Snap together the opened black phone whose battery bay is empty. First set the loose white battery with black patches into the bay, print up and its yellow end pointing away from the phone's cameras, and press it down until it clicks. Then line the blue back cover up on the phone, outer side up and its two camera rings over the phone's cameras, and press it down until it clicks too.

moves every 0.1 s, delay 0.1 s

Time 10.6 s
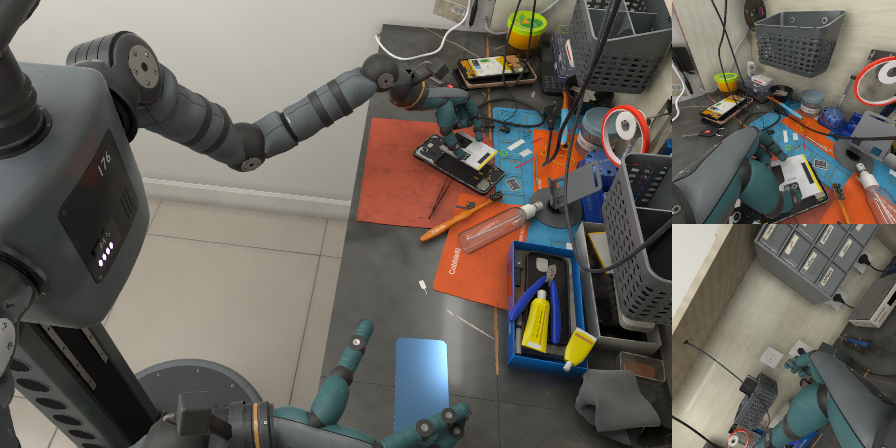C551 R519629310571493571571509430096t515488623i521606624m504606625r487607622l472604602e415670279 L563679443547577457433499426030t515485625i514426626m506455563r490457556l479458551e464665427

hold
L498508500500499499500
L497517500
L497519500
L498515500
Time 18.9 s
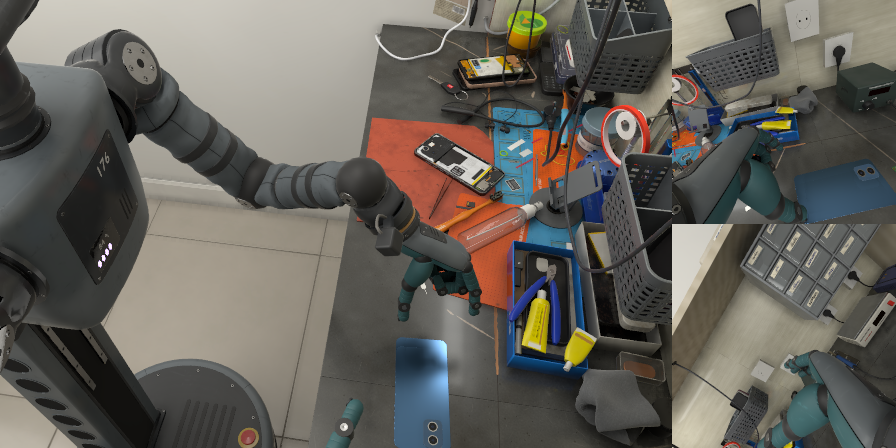C551 R515629290571493570571509430096t515488623i521606624m504606625r487607622l472604602e404657264 L537674350502593464400500495057t515503625i515404626m506456574r490460566l479461560e471665407

R499499502 L490516466503509500500e511492495
L493514477501506500500e508494497
L496508490500503500500e504496499
hold
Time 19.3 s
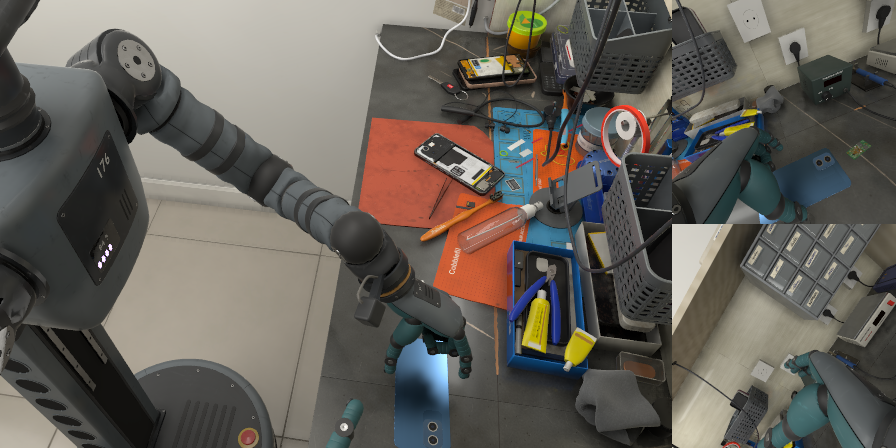C551 R515629290571493571571509430096t515488623i521606624m504606625r487607622l472604602e404657264 L532681334497595469400500509057t515503625i515404626m506456574r490460566l479461560e476662405

L500500501
hold
hold
hold
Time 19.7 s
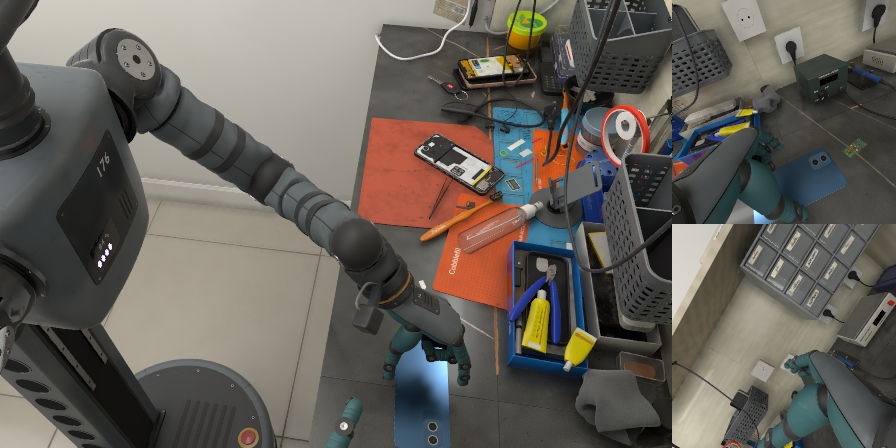C551 R515629290571493571571509430096t515488623i521606624m504606625r487607622l472604602e404657264 L532682334497595469400500510057t515503625i515404626m506456574r490460566l479461560e477661405

L499499502
R498499502 L499500503
hold
hold
hold
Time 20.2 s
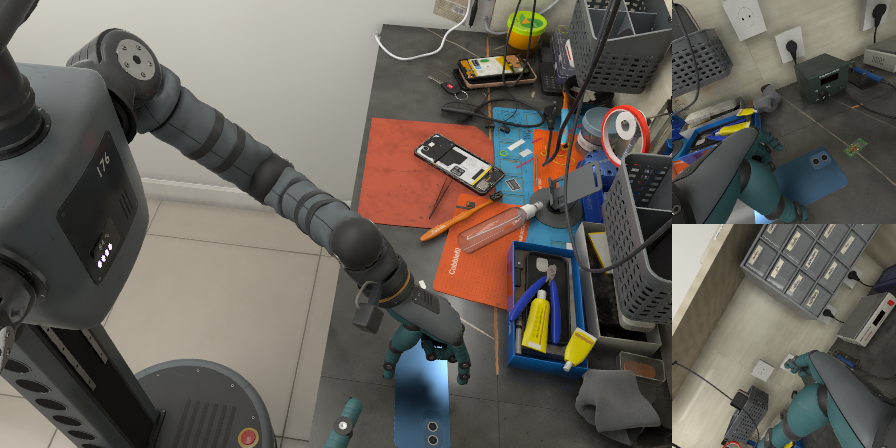C551 R515629291571493571571509430096t515488623i521606624m504606625r487607622l472604602e403657264 L532682334497595469400500510057t515503625i515404626m506456574r490460566l479461560e476662406

L499511501
L499521500
L499519500
L499512500
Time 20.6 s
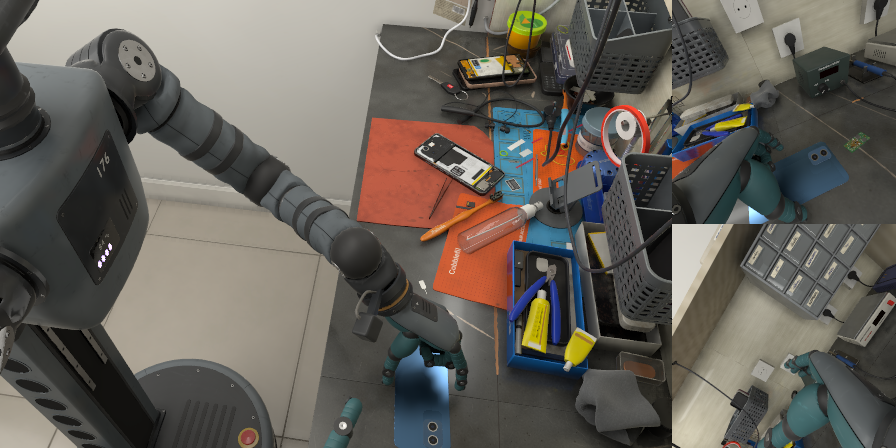C551 R515629291571493571571509430096t515488623i521606624m504606625r487607622l472604602e403657264 L532688334497595469400500510057t515503625i515404626m506456574r490460566l479461560e475663406

L499508501
L499505501
L499503501
L499502501
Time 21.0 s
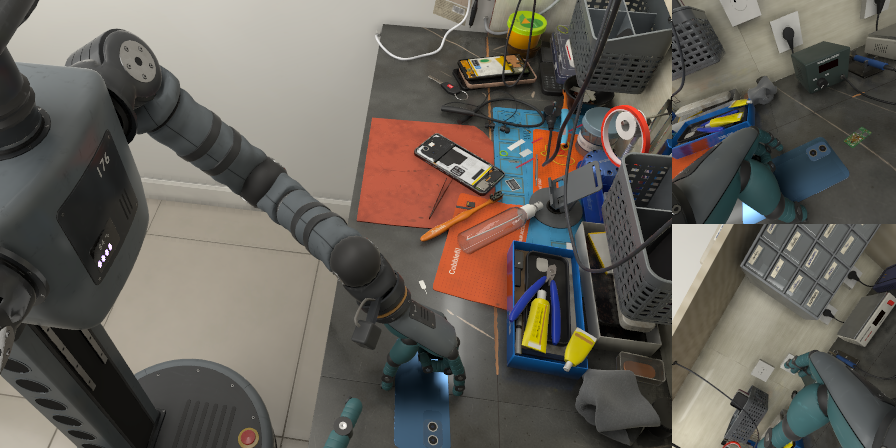C551 R515629291571493571571509430096t515488623i521606624m504606625r487607622l472604602e403657264 L532691334497595469400500510057t515503625i515404626m506456574r490460566l479461560e473664406

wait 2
Lt500496500i500504500
L499500501
Li500504500
Lt500496500i500504500
Lt500496500i500504500
Lt500496500i500504500
Lt499495500i500505500
Li500505500
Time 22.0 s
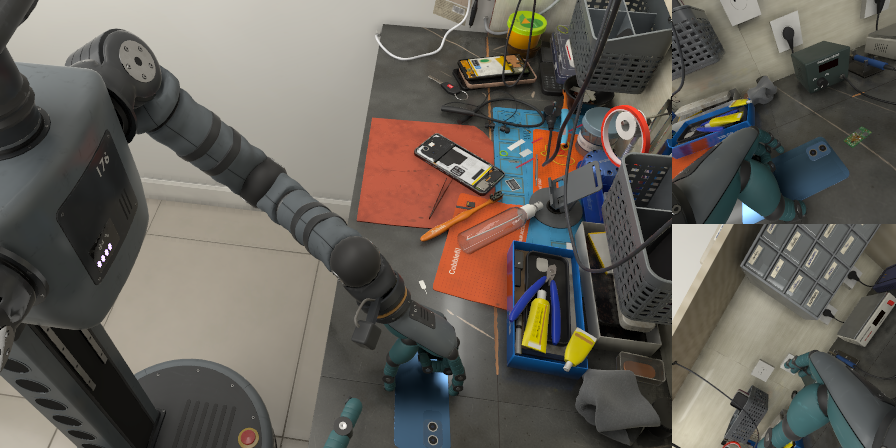C551 R515629290571493571571509430096t515488623i521606624m504606625r487607622l472604602e403657264 L532691334497595469400500510049t516498624i515410625m506456574r490460566l479461560e473664406

Lt499495500i500505500
Li500505500
Lt500495500i500505500
Lt500495500i500505500
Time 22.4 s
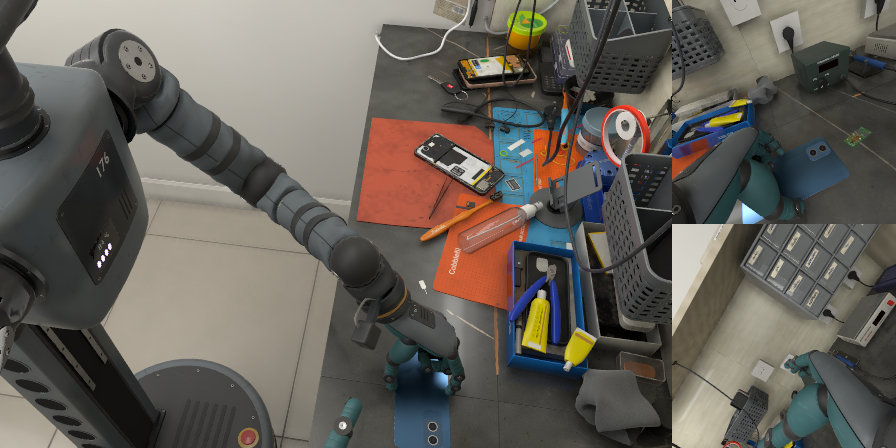C551 R515629290571493571571509430096t515488623i521606624m504606625r487607622l472604602e404657264 L532691334497595469400500510044t515495624i515415625m506456574r490460566l479461560e473664406

Li500505500
Lt499496500i500505500
Lt499496500i500505500
Lt499496500i500505500
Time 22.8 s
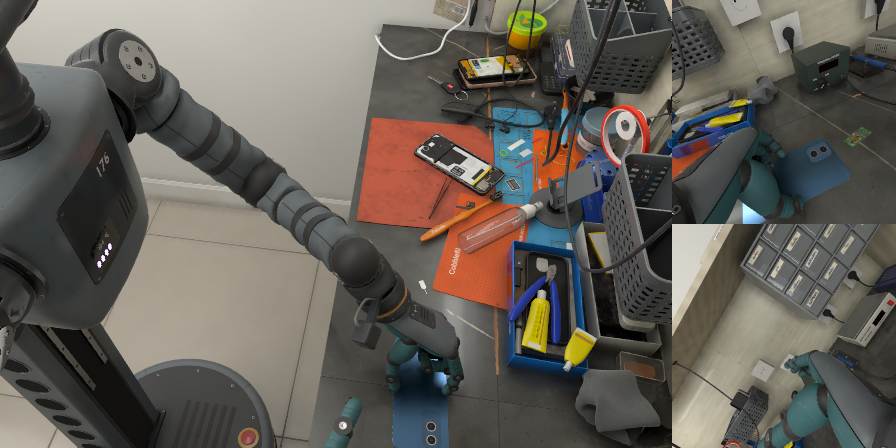C551 R515629290571493571571509430096t515488623i521606624m504606625r487607622l472604602e404657264 L532691334497595469400500510038t516491624i515420625m506456574r490460566l479461560e473664406

Li500504500
Lt500489500i501511499m500500498r500499498l500499498
L499500501t501481498i502519497m500500497r500500497l501500497
L499498501t501478497i502521496m500500497l501500497
L499495501m500500497r500500497l501499497
L499491501m500500497r500500497l501500498
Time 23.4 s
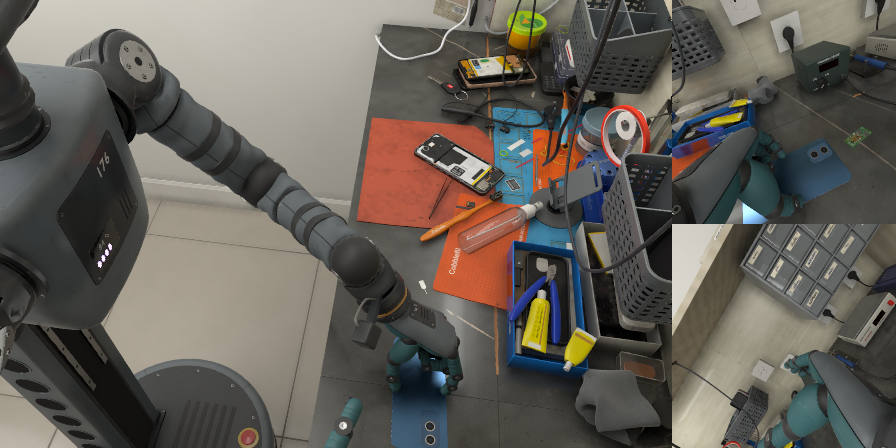C551 R515629290571493571571509430096t515488623i521606624m504606625r487607622l472604602e404657264 L532691334497595470400500510037t516491625i515420626m506456571r490460564l479461557e473664406

L499489501m500500497l500500498
L500489501m500500497r500500497l500500498
L500489500
L499490501m500500497r500500497l500499498
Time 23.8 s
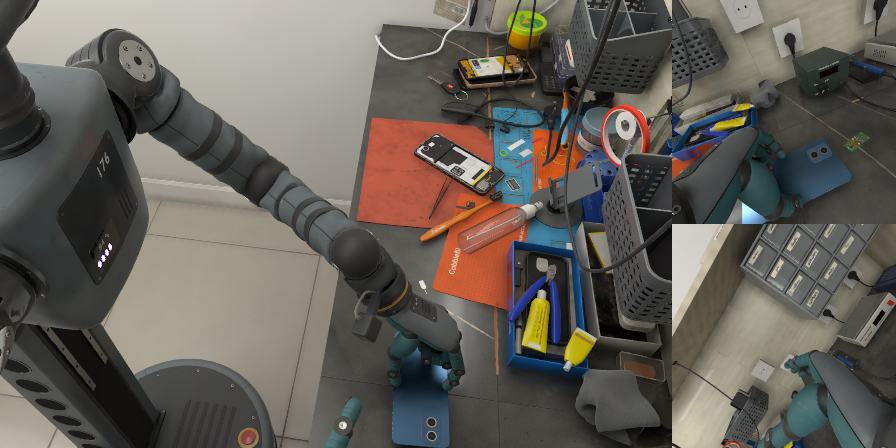C551 R515628291571493571571509430096t515488623i521606624m504606625r487607622l472604602e403657264 L532686334497595469400500510037t516491624i515420626m506456568r491460560l479460554e474663406

L499492501
Lm500500497r499499498l500499498
L499498501
hold
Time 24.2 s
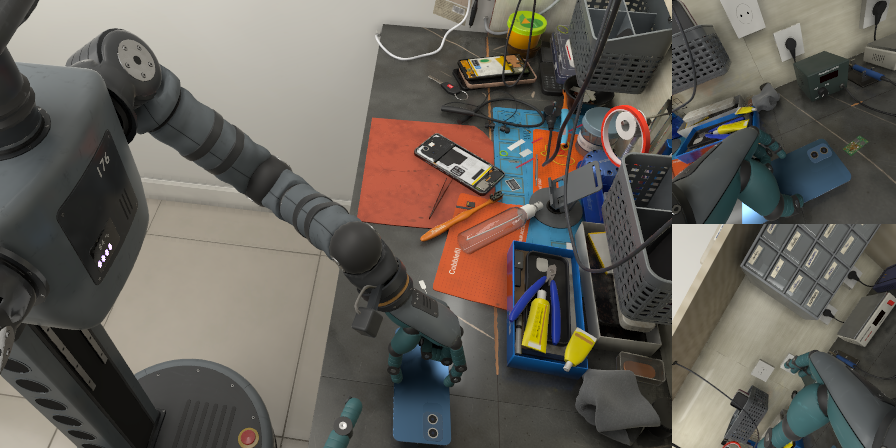C551 R515629291571493571571509430096t515488623i521606624m504606625r487607622l472604602e403657264 L532684334497595469400500510037t516491624i515420626m506456565r490460558l479459552e475662405

Lm500499498r500499499l500499499
L500499501500502499500
L499495503500507499500
L497490507500514500500r500498499
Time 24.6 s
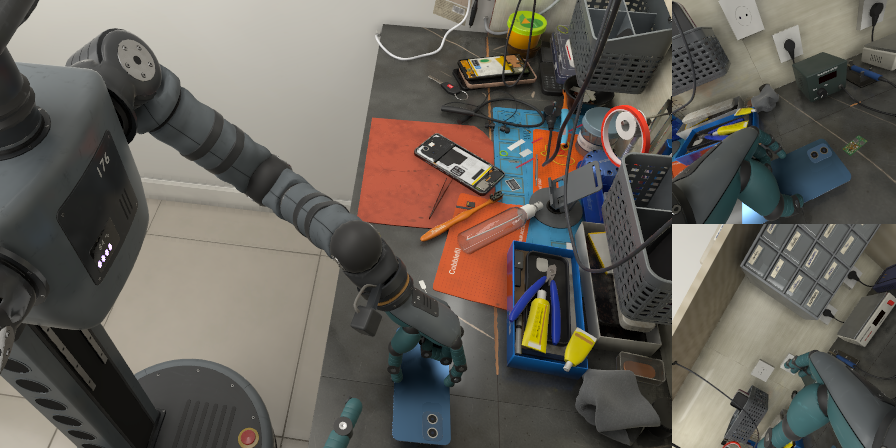C551 R515629290571493571571509430096t515488623i521606624m504606625r487607622l472604602e403657264 L532683334497595470401500512038t516491624i515420626m506455563r490459557l478458551e475662406

L496488510499522500500
L495489511499528500500
L495490512500530500500
L495493512500529501500
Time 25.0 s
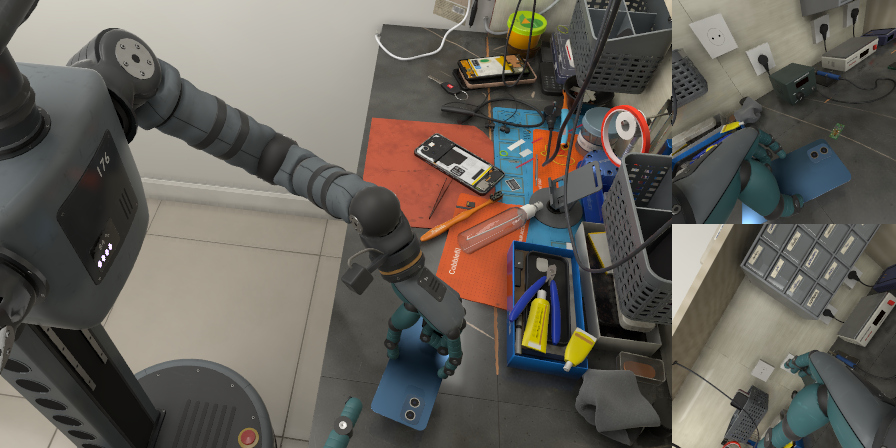C551 R515628291571493571571509430096t515488623i521606624m504606625r487607622l472604602e403657264 L530679338486595473411501546038t516491624i515420626m506455562r490457556l478458551e478659414

L495495512499529501500
L494497512499530500500
L494499512500530500500
L494501512500530500500
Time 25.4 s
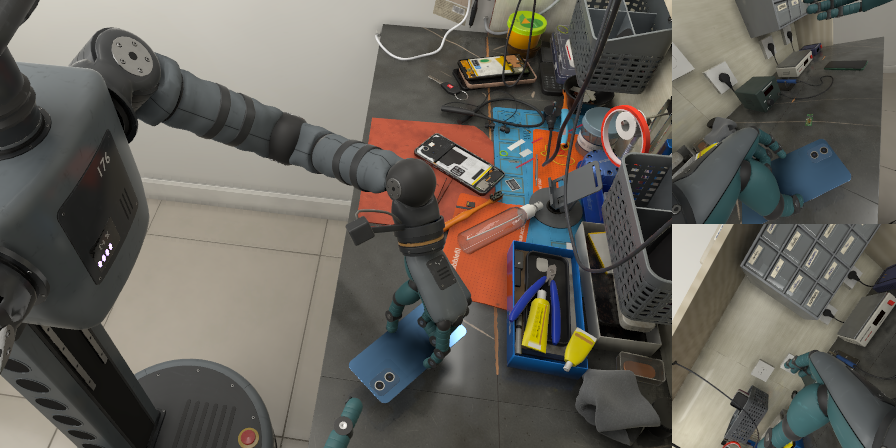C551 R515629291571493571571509430096t515488623i521606624m504606625r487607622l472604602e403657264 L528677344475595481440500580038t516491624i515420626m506455562r490457556l478458551e482653419

L493503511499530500500
L493505511500531500500
L493507511500531500500
L494509511500529501500
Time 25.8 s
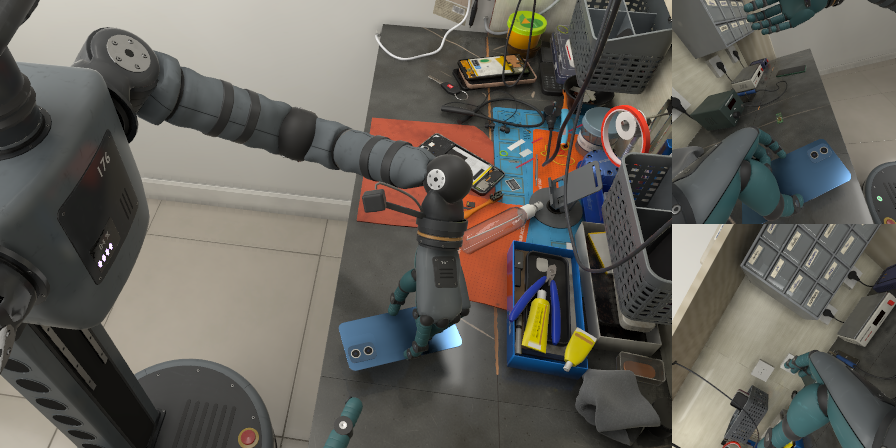C551 R515629291571493571571509430096t515488623i521606624m504606625r487607622l472604602e403657264 L525679349469595495483500599038t516491624i515420626m506455562r490457556l478458551e487648416

L494512510500528500500
L494515509500526500500
L495516508500520500500
L496516506500514500500
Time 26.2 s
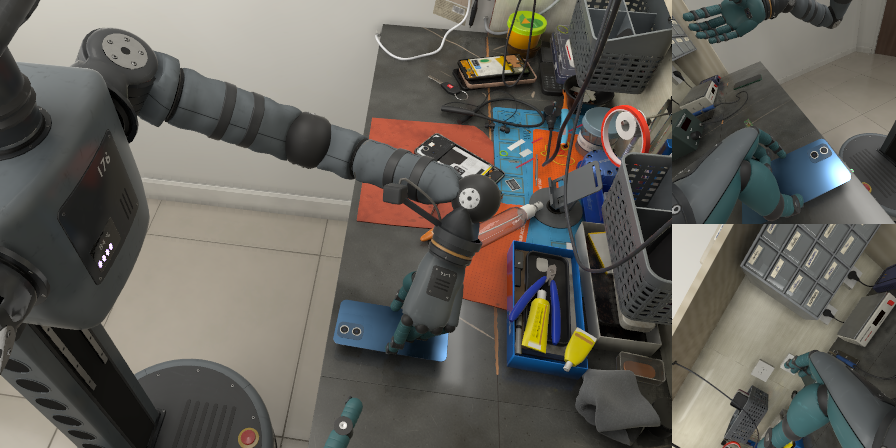C551 R515629291571493570571509430096t515488623i521606624m504606625r487607622l472604602e403657264 L523685353468594507523501597038t516491624i515420626m506455562r490457556l478458551e491643408

L497513504501508499500
L498510502
L499507501
L499505501
